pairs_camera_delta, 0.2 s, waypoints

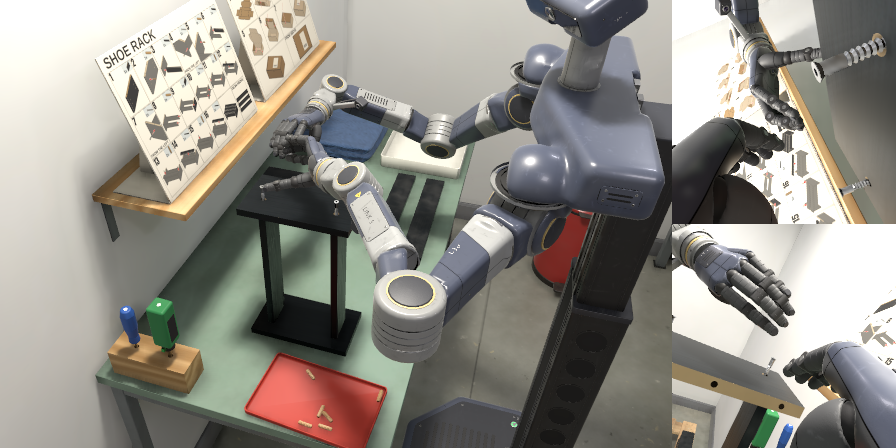R -82 -144 1330, -17 98 -11, -43 -18 -88, 96, tips 15 -11 123, 21 102 125, 4 104 125, -12 105 122, -28 103 103. L -111 -106 1168, -90 7 43, -29 62 -72, 96, tips 15 9 124, 21 -104 125, 4 -104 125, -13 -105 122, -27 -99 105. Base. Camera 1093, 0 -79 -62

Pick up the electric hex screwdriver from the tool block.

R: position x=+4 y=+3 z=-3 rotation rx=-1.5 ry=-0.4 rz=+2.1 grip=-21 thumb thumb_x=+0 thumb_y=+14 thumb_z=+1 index index_x=+0 index_y=-12 index_z=+0 middle middle_x=+0 middle_y=-11 middle_z=+0 ring ring_x=+0 ring_y=-12 ring_z=+0 little little_x=+1 little_y=-7 little_z=+4 | L: position x=+8 y=-9 z=-13 rotation rx=+3.0 ry=-1.3 rz=-5.6 grip=-23 thumb thumb_x=+0 thumb_y=-14 thumb_z=+0 index index_x=+0 index_y=+13 index_z=+1 middle middle_x=+0 middle_y=+12 middle_z=+0 ring ring_x=+0 ring_y=+12 ring_z=+0 little little_x=+0 little_y=+12 little_z=+4 | base forward=+0 left=+0 turn_left=+0.0
